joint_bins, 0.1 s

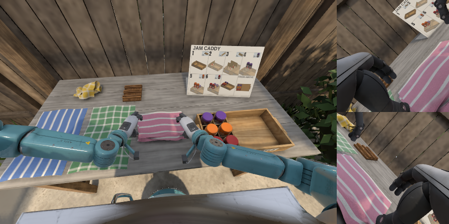R joints 26 41 -68 126 -23 -63 69, 415 -93 884, 42 11 -90, 86 26 43, 55, tips 15 12 124, 21 82 125, 4 82 125. L joints 75 42 -121 124 -19 -71 107, 440 116 885, 42 -11 -90, -86 26 -43, 55, tips 15 -12 124, 21 -82 125, 4 -82 125. Torso joints 348. Base. Camera 129 -6 1395, 60 -5 -80, -8 -100 0

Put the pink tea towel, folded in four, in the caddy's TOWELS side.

137 133 127 129 149 134 119 149 128 128 128 128 128 128 128 128 128 138 133 127 126 139 149 121 146 128 128 128 128 128 128 128 128 128 128 128 128 128
